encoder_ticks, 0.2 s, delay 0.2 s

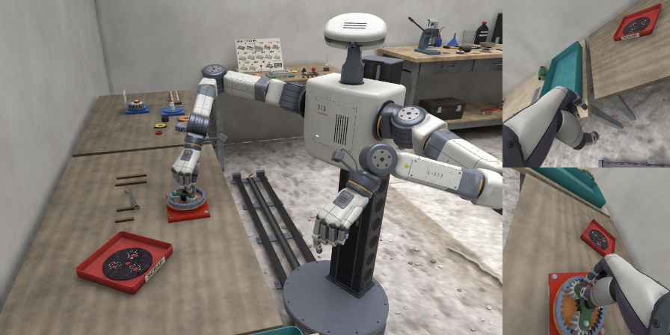R joints 111 71 -124 118 -108 40 -151, 512 -278 84, 0 0 -100, 90 44 0, 0, tips 15 41 123, 17 52 124, 7 44 70, -10 40 62, -21 39 56. L joints 63 71 -54 126 65 -75 42, 494 276 163, 0 0 -100, -99 17 0, 32, tips 15 -14 124, 15 -79 126, 6 -43 74, -9 -40 66, -21 -39 60. Torso joints 610. Base. Camera 1109 682 705, -61 -67 -44, -74 67 -1
3312,2855,636,3388,819,2505,325,0,15,41,123,17,52,124,7,44,70,-10,40,62,-21,39,56,2769,2859,1431,3480,2786,1191,2529,32,15,-14,124,15,-79,126,6,-43,74,-9,-40,66,-21,-39,60,610,0,0,2048

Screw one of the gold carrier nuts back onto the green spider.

3262,2813,676,3446,586,2688,798,0,16,44,122,18,49,123,7,44,66,-10,40,59,-21,40,53,2770,2857,1430,3477,2785,1189,2529,32,15,-14,125,15,-79,126,6,-43,74,-10,-40,66,-21,-39,60,609,0,0,2048
